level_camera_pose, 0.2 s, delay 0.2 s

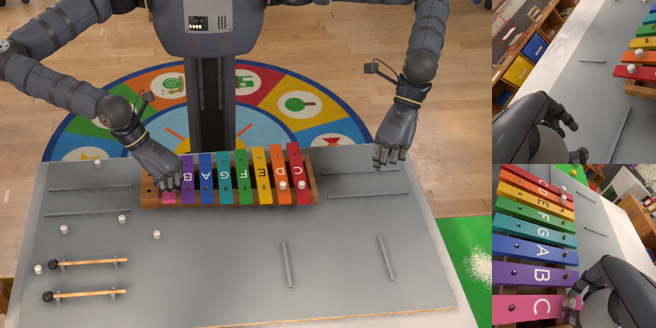R -169 1027 955, 0 100 0, 91 0 -42, 4, tips 15 33 125, 16 60 126, 6 43 74, -10 40 66, -22 39 60. L 315 964 980, 0 100 0, 49 0 87, 14, tips 15 -27 124, 15 -68 126, 6 -43 74, -10 -40 66, -22 -39 59. Camera 1104, 1 71 71, 100 -1 0
R458757489500600500591500458004t500500500i500500500m500500500r500500500l500500500 L579741495500600500549500587014t500500500i500500500m500500500r500500500l500500500

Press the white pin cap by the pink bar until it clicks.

R458756489500600500591500458000t500504499i500496499m500500497r500501497l501501497 Ll500500499
